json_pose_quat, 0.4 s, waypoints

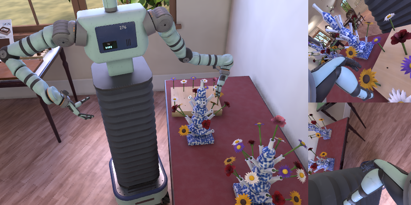R 122 -202 1001, -33 92 -22, 54 -1 -84, 81, tips 13 -10 103, 18 89 104, 3 90 105. L 40 600 851, 0 0 -100, -79 62 0, 65, tips 12 -1 104, 20 -78 105, 5 -78 105. Base. Camera 1205 -103 1781, -78 18 -60, 27 96 -6
{"right": {"position": [0.122, -0.202, 1.001], "rotation": [0.620, -0.708, -0.332, -0.059], "gripper": 0.081, "thumb": [0.013, -0.010, 0.103], "index": [0.018, 0.089, 0.104], "middle": [0.003, 0.090, 0.105]}, "left": {"position": [0.040, 0.600, 0.851], "rotation": [0.000, -0.438, 0.899, -0.002], "gripper": 0.065, "thumb": [0.012, -0.001, 0.104], "index": [0.020, -0.078, 0.105], "middle": [0.005, -0.078, 0.105]}, "base": [0.000, 0.000, 0.000]}

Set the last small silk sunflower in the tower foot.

{"right": {"position": [0.121, -0.202, 1.001], "rotation": [0.621, -0.708, -0.332, -0.059]}, "left": {"position": [0.039, 0.600, 0.841], "rotation": [0.000, -0.438, 0.899, 0.001]}, "base": [0.000, 0.000, -0.001]}
